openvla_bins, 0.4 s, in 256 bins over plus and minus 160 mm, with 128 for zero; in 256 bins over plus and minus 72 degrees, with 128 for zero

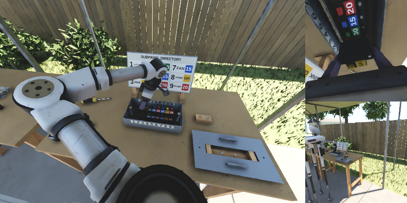R -50 1 623, -32 62 72, -17 71 -69, 75. Base. Head 10 46. Camera 584, 0 -70 -72

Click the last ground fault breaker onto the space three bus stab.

128 152 151 128 128 128 152 128 128 128 128 128
